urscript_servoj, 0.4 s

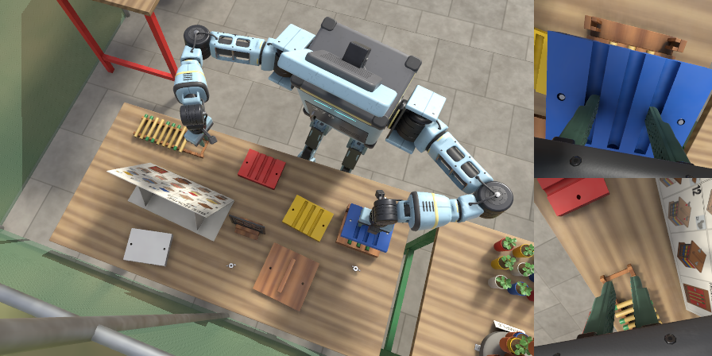R joints 120 74 -97 112 -85 93 -52, 417 -398 220, 0 0 -100, 100 0 0, 20. L joints 127 68 -114 129 -89 80 -109, 368 302 171, 2 -2 -100, -19 98 -2, 56. Torso joints 470. Base. Camera 792 177 1540, -27 -20 -94, -53 85 -3
servoj([2.0969, 1.2929, -1.6959, 1.9607, -1.4892, 1.6245, -0.9087]) # right
rq_move(209) # right
servoj([2.2170, 1.1923, -1.9829, 2.2559, -1.5507, 1.3924, -1.9085]) # left
rq_move(126) # left
set_torso([0.470])
set_base([0.000, 0.000, 0.0000])

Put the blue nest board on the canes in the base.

servoj([2.1992, 1.1907, -1.9891, 2.2532, -1.5701, 1.3777, -1.9072]) # left
rq_move(149) # left
